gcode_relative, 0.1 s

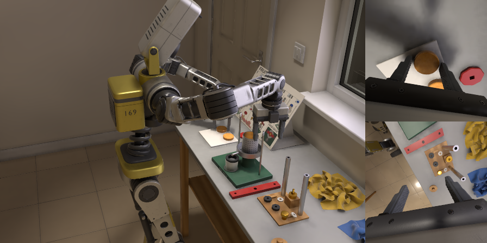R 370 -335 322, 0 0 -100, 98 -18 0, 80. L 454 251 26, 0 0 -100, 83 -55 0, 61. Base. Camera -305 -1435 1074, 27 83 -48, 95 -31 -1

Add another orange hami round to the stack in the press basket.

T2 G91 G1 X0.0 Y0.1 Z-0.4 A0.0 B0.0 C0.0 S57.6
